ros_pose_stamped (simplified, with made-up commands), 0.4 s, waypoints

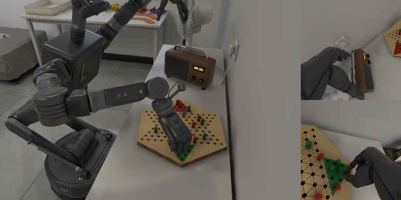R 666 -350 47, 0 0 -100, 84 -54 0, 1, tips 15 34 124, 16 56 125, 6 44 72, -10 40 64, -21 39 57. L 512 137 330, 0 0 -100, -100 0 0, 96, tips 15 12 123, 21 -106 124, 4 -106 125, -13 -107 122, -28 -104 102. Base. Camera 734 -895 625, -24 78 -57, 96 29 0
right_pose: {position: {x: 0.6656, y: -0.3497, z: 0.0472}, orientation: {x: -0.878, y: -0.479, z: 0.001, w: 0.001}}
right_gripper: {position: 0.0007}
right_thumb: {thumb_x: 0.0154, thumb_y: 0.0345, thumb_z: 0.1241}
right_index: {index_x: 0.0164, index_y: 0.0563, index_z: 0.1253}
right_middle: {middle_x: 0.0061, middle_y: 0.0440, middle_z: 0.0720}
right_ring: {ring_x: -0.0096, ring_y: 0.0403, ring_z: 0.0639}
right_little: {little_x: -0.0210, little_y: 0.0390, little_z: 0.0574}
left_pose: {position: {x: 0.5122, y: 0.1373, z: 0.3299}, orientation: {x: 0.707, y: -0.707, z: -0.001, w: 0.001}}
left_gripper: {position: 0.0960}
left_thumb: {thumb_x: 0.0151, thumb_y: 0.0120, thumb_z: 0.1231}
left_index: {index_x: 0.0211, index_y: -0.1056, index_z: 0.1242}
left_middle: {middle_x: 0.0040, middle_y: -0.1062, middle_z: 0.1253}
left_ring: {ring_x: -0.0125, ring_y: -0.1069, ring_z: 0.1215}
left_little: {little_x: -0.0281, little_y: -0.1044, little_z: 0.1022}
base: {forward: 0.0000, left: 0.0000, turn_left: 0.000}

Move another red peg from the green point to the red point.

right_pose: {position: {x: 0.6658, y: -0.3486, z: 0.0750}, orientation: {x: -0.878, y: -0.479, z: 0.001, w: 0.000}}
right_gripper: {position: 0.0004}
right_thumb: {thumb_x: 0.0163, thumb_y: 0.0472, thumb_z: 0.1203}
right_index: {index_x: 0.0183, index_y: 0.0452, index_z: 0.1214}
right_middle: {middle_x: 0.0061, middle_y: 0.0441, middle_z: 0.0672}
right_ring: {ring_x: -0.0096, ring_y: 0.0403, ring_z: 0.0591}
right_little: {little_x: -0.0205, little_y: 0.0396, little_z: 0.0546}
left_pose: {position: {x: 0.5119, y: 0.1375, z: 0.3301}, orientation: {x: 0.707, y: -0.707, z: -0.001, w: 0.001}}
base: {forward: -0.0002, left: 0.0000, turn_left: 0.000}
